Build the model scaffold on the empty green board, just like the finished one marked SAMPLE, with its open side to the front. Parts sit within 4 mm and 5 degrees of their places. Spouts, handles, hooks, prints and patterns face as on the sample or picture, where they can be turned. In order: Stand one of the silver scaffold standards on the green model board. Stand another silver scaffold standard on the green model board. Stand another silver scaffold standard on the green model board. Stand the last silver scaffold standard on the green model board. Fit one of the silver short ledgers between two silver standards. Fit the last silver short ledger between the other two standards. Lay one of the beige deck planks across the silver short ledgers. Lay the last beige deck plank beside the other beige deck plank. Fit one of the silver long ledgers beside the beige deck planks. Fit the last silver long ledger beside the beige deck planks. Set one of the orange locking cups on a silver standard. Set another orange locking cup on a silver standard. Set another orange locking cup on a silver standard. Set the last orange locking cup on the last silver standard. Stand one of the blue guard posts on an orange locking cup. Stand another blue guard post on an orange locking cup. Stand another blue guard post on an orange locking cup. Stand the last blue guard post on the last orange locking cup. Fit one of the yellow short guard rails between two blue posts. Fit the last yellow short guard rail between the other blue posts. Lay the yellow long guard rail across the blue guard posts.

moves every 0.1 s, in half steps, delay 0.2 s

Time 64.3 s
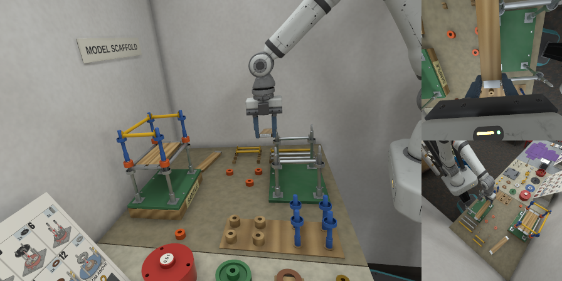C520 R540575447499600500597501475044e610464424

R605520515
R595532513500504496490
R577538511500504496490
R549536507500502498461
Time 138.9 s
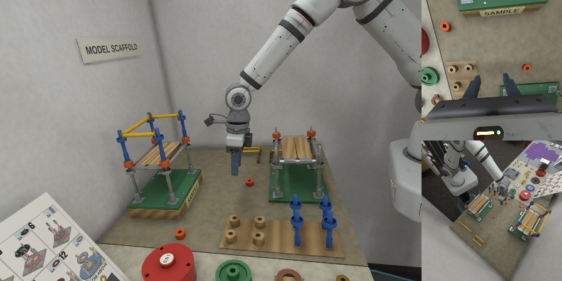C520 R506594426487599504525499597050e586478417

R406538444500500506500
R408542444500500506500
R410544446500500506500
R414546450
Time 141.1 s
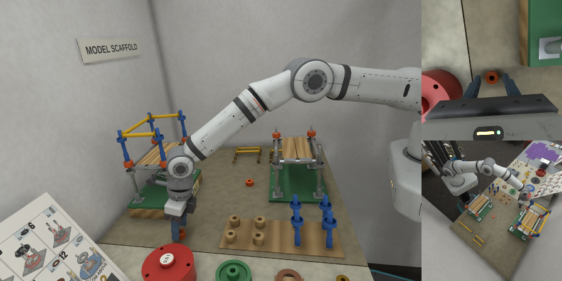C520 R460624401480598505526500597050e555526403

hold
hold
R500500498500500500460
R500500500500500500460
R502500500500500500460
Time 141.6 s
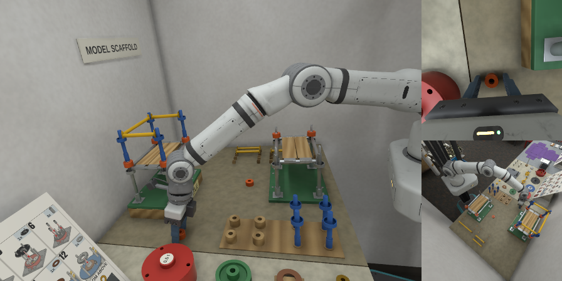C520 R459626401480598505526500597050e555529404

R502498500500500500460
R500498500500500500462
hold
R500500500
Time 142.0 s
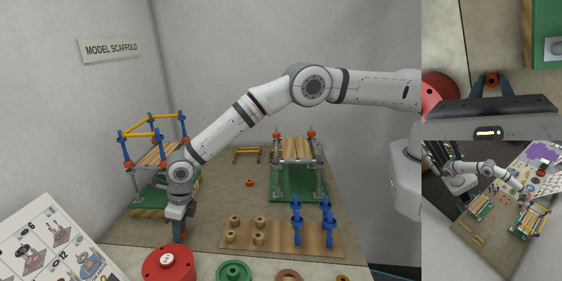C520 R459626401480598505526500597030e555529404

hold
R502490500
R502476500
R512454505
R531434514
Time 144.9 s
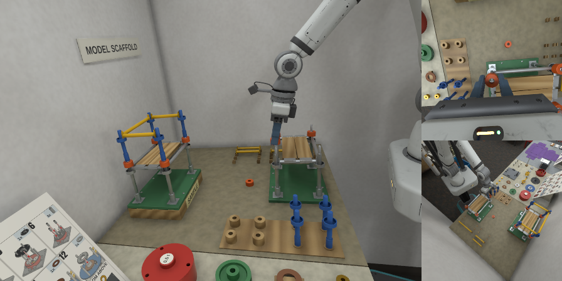C520 R541576433480598505525500597030e622458416

hold
hold
R500514500
R500528498
R500540498
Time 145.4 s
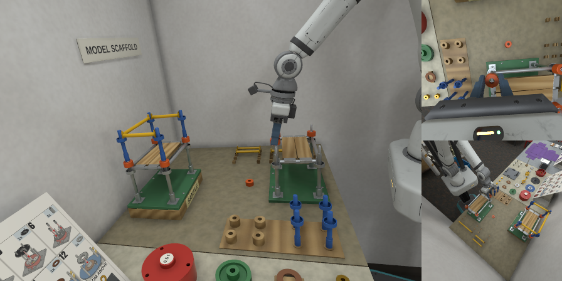C520 R541576433480598505526500597030e622458416

R500544498
R500542500
R500536500
R500524500
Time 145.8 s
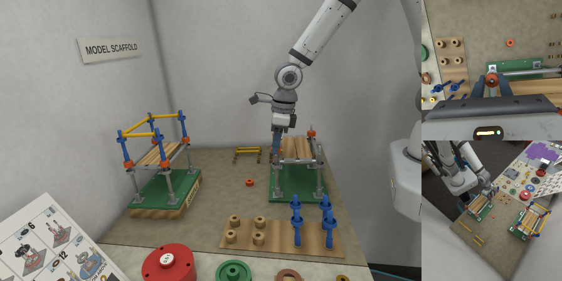C520 R541585433480598505526500597030e616460417

R502516500
hold
hold
hold
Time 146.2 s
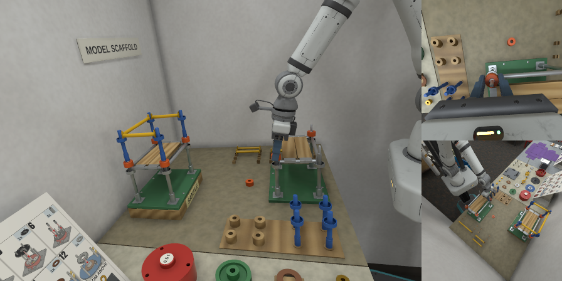C520 R541590433480598505526500597030e612462418

R500500500500500500510
hold
hold
hold
hold
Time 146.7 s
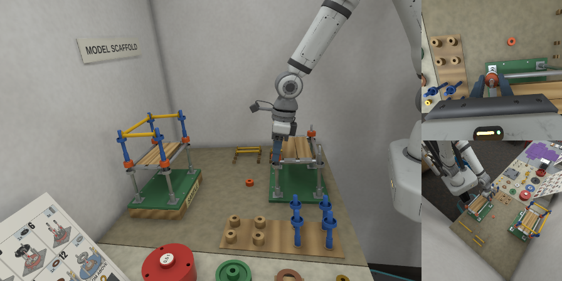C520 R541590433480598505526500597036e612462418

hold
R500492500
R500476500
R494462506498506500500
R485452519496514498500
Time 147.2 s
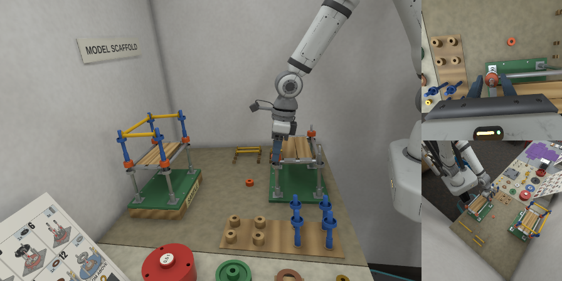C520 R541589433480598505526500597040e612462418

R473460538494522494510
R456476557493530492500
R448504566493534492500
R450534564493536492500
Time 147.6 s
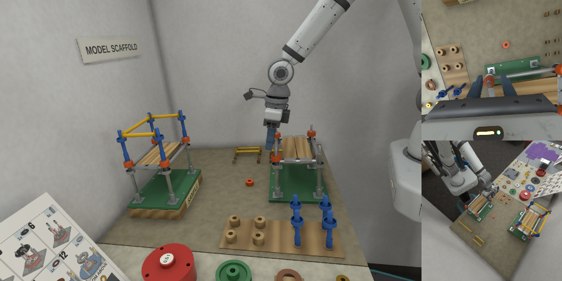C520 R537580439483598504537502593040e615461419

R458556557493538492500
R465568549493538492500
R471578540493538492500
R476584536495538490500
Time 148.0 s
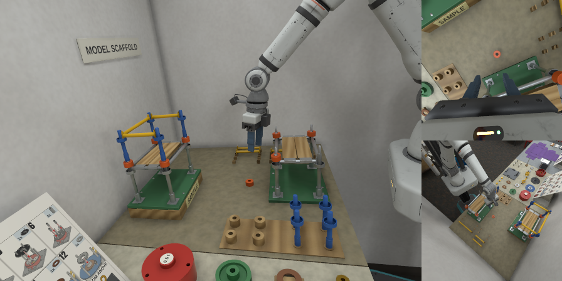C520 R527588451490599503560504580050e602468426

R482586529497536490500
R486582523497532492500
R491570515498526496500
R497552508500518498500
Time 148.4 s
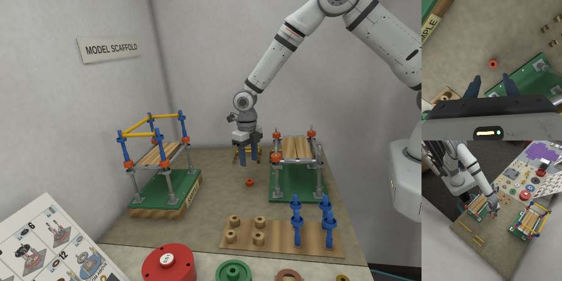C520 R523606458498600501579501561050e588480434

R498530504500510498500
R500514502
R500504500500502500500
hold
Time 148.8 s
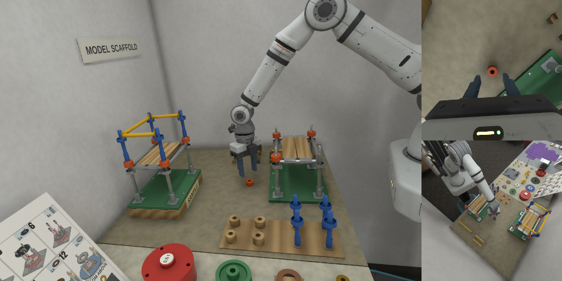C520 R521615460500600500586500551050e581488437

R500500498
hold
hold
hold
R502512500
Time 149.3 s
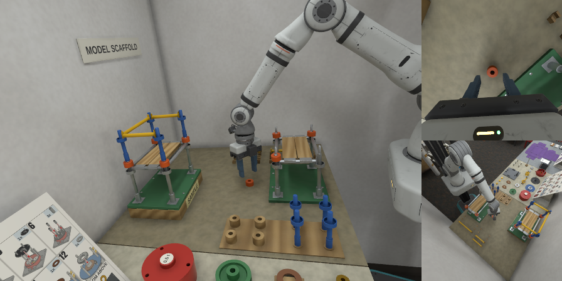C520 R521616460500600500586500550050e580489438

R504528500
R504544500
R502548500
R500538500
R500522500
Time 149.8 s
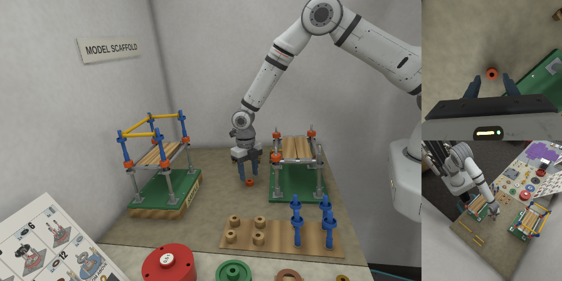C520 R522621460500600500586500550050e578492439

R500510500
hold
hold
R500498500500500500460
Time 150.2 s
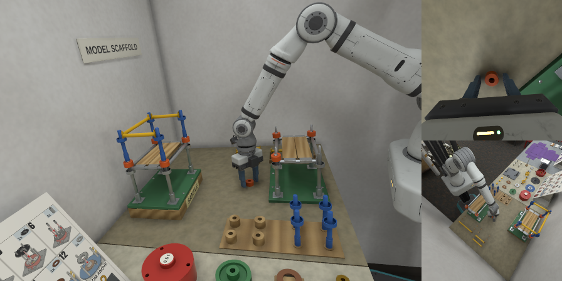C520 R522627460500600500586500550050e576495440

R500498500500500500460
R500498500500500500460
R500500500500500500460
R502500500500500500462
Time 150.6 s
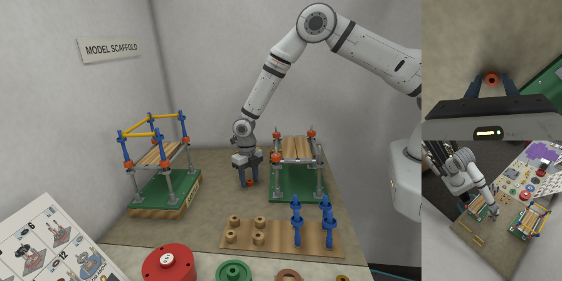C520 R522627460500600500586500550043e575495440

hold
R500498500
R500486500
R502468498500498500500
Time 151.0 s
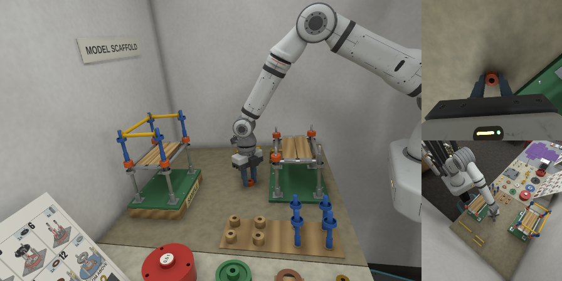C520 R522627460500600500586500550029e576495440

R510442493500490500500
R517422489500482500500
R529408480500478500500
R538406473500474500500
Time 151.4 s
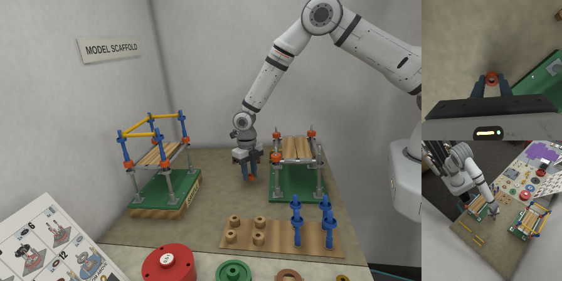C520 R523618459500600500584500554029e579491438

R546408469500472498500
R552410464500470498500
R555416460500470498500
R559420456500468500500
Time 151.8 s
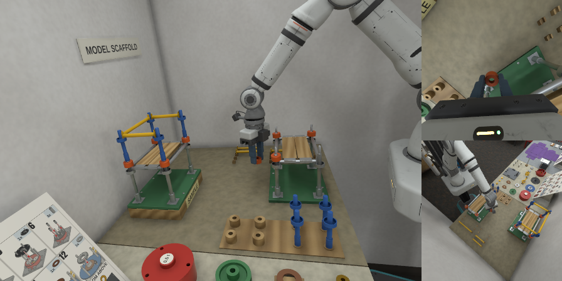C520 R531599454500600500572500569029e591477432

R563426453500468500500
R569432451498470498500
R575440449498470498500
R577446448500470498500
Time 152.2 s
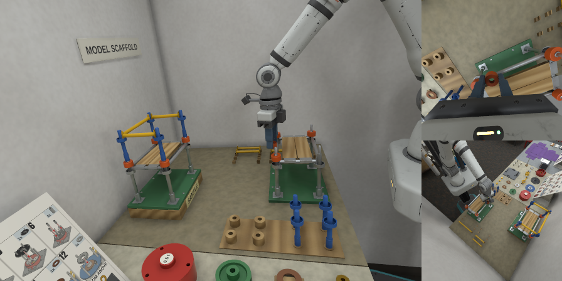C520 R544583444499600501554500584029e609464424

R580456446500472500500
R582468446500474500500
R577490450500478498500
R565512457500482498500
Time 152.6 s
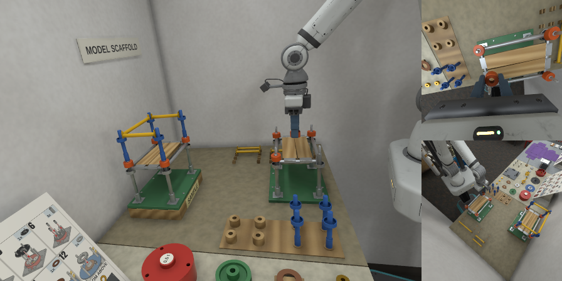C520 R561572433499600500535500593029e629456416

R544524471
R525526484
R510518493
R502510498
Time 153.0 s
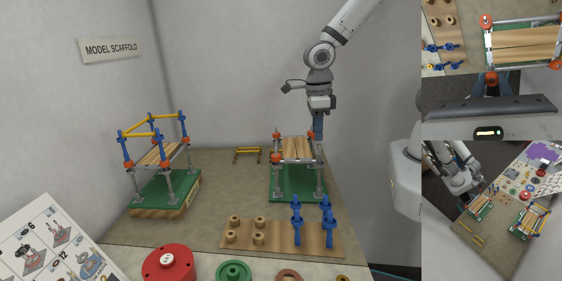C520 R573575425500600501525500597029e641454412

hold
R500500500
R500500500
hold
hold
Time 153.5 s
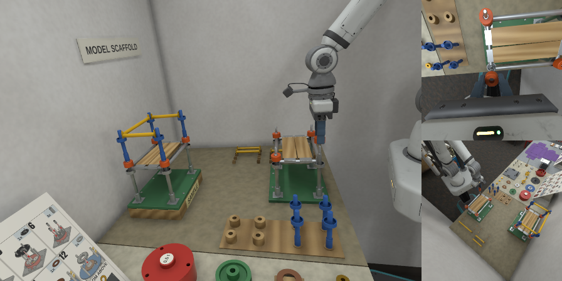C520 R573577425500600500526500597029e640454413

R500512500
R500528500
R498540500
R500544500
R502542500
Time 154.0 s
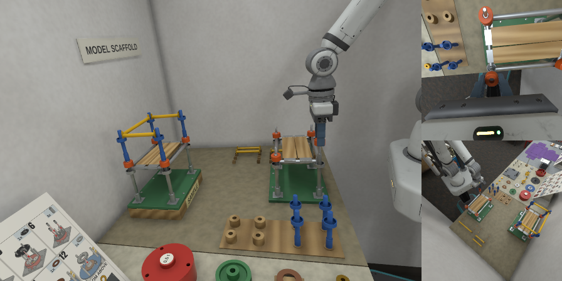C520 R573580425500600500526500597029e637455413

R500536500
R500526500
R500516500
hold
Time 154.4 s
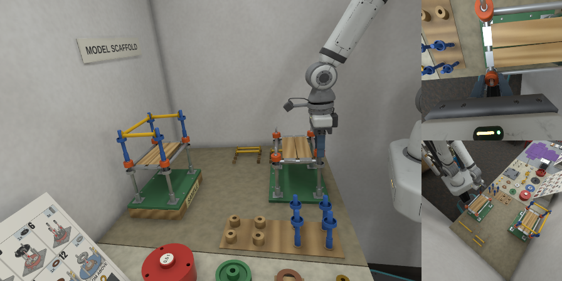C520 R573588425500600500526500597029e629456414

hold
hold
R500500500500500500511
hold
hold
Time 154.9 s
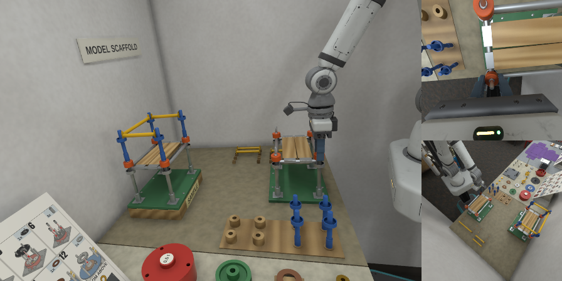C520 R573590425500600500526500597029e627457415

hold
R500494500
R500482500
R500460498
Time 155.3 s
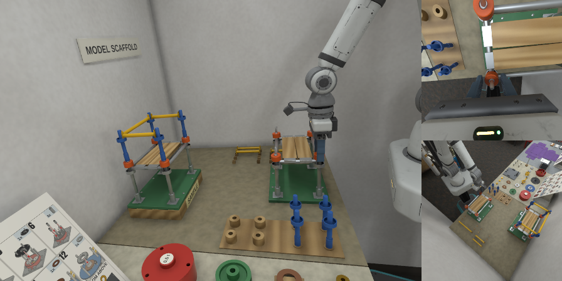C520 R573590425500600500526500597040e627457415

R500436496
R495426486500500500492
R490432471
R482452449
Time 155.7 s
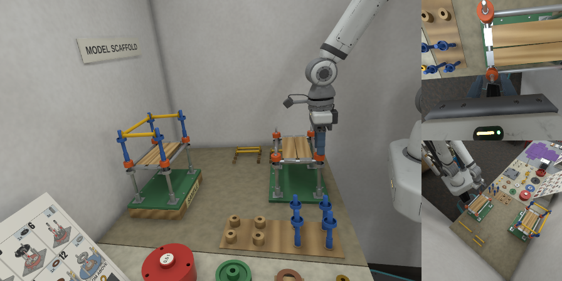C520 R573583424500600500526500597040e634455413

R477474429
R474500416
R474526412
R476550415
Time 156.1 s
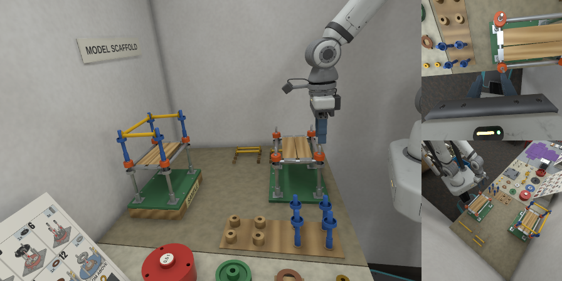C520 R570572415500600501526499597037e641454411

R479566425
R484574437
R487572453
R492562467
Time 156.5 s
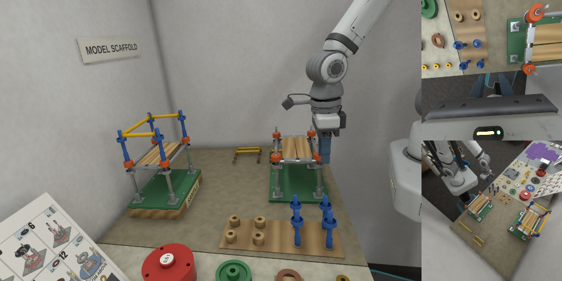C520 R565580397500600501526499597032e629456407

R495546480
R499528490
R500514498
R500506500
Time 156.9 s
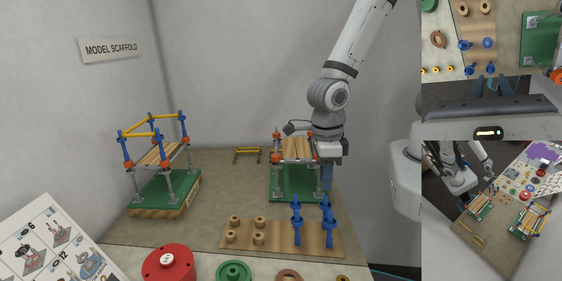C520 R563593390500600501526499597032e617460402

hold
hold
hold
hold
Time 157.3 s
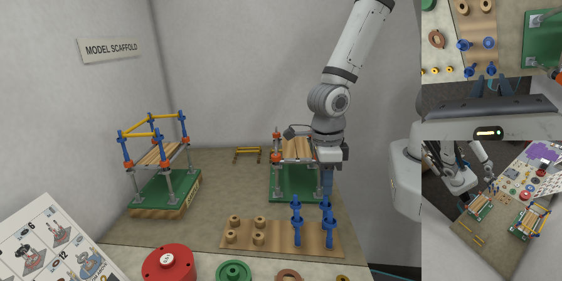C520 R562595389500600500526500597032e615461401

hold
R500512500
R500524500
R500538500
R500544500
R500536500
R500520500
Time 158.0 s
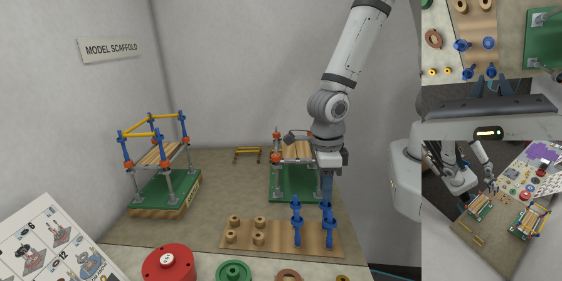C520 R562600389500600500526500597032e611463400

R500506500
R500502500
hold
R500500500500498500468
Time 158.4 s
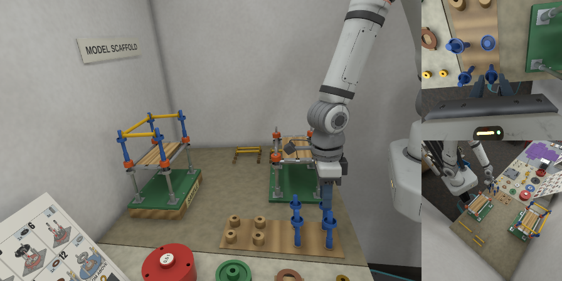C520 R562605389500600500526500597032e606465399

hold
hold
hold
hold
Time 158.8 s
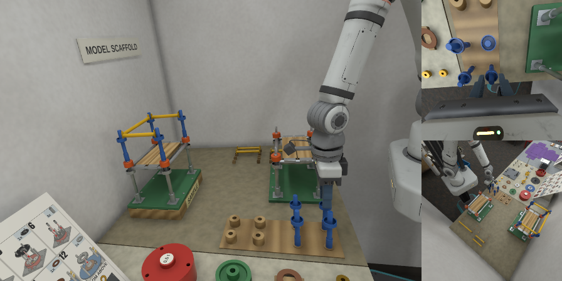C520 R562605389500600500525500597029e606465399

hold
hold
hold
R500492500
R500480500
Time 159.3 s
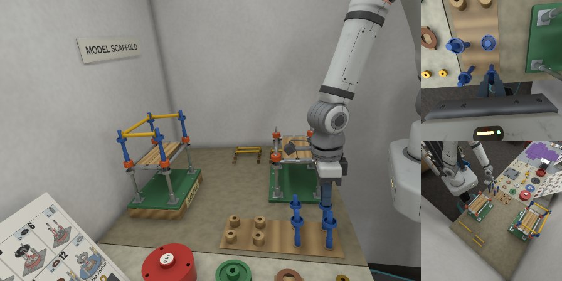C520 R562605389500600500525500597011e606465399

R500460502
R500442506
R501426520
R501414538
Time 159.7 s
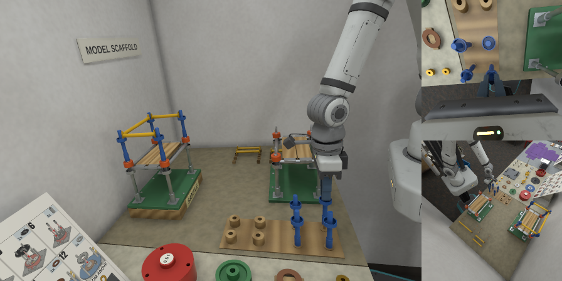C520 R562599389500600500525500597011e610463400

R502412556
R503416570
R506424580
R508430586
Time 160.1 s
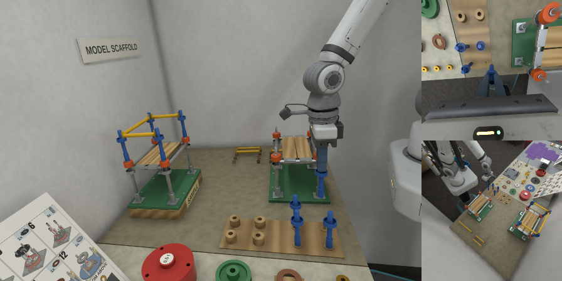C520 R563582398500600500525500597011e625457406

R510436589
R514440591
R519444593
R525448593
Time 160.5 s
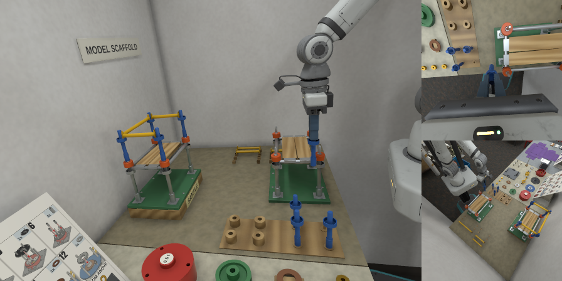C520 R565567416500600500525500597011e638454411

R529450594
R533452594
R537456596
R539462598
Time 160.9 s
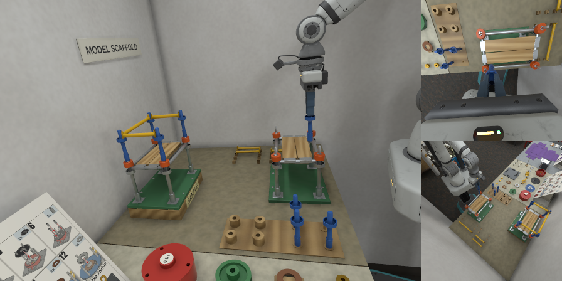C520 R570556436499600500525500597011e648454412

R539472600
R541484601
R539500596
R534518586
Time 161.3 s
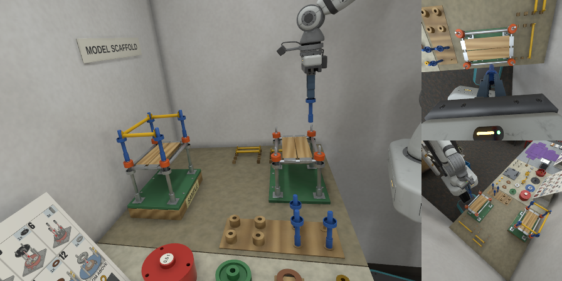C520 R579549456499600500525500597011e651453411

R525530566
R515532543
R508526522
R503516508500500500500
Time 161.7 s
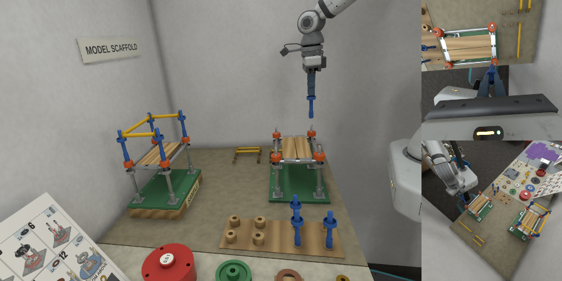C520 R585552471500600500525500597011e647454414

hold
hold
R500500500
hold
